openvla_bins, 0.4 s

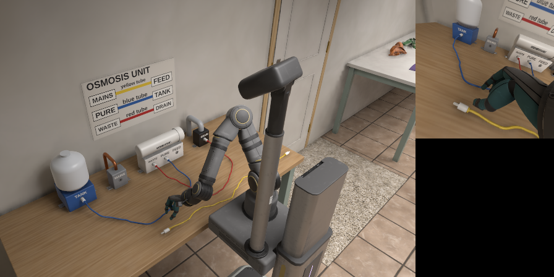R -158 311 1320, -37 88 29, -56 -46 69, 15, tips 13 20 104, 13 59 106, 6 36 62. Base. Camera 1074, 2 -83 -56

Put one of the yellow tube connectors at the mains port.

132 135 127 131 120 123 49 128 128 128 128 128 128 128 128 128 128 128 128
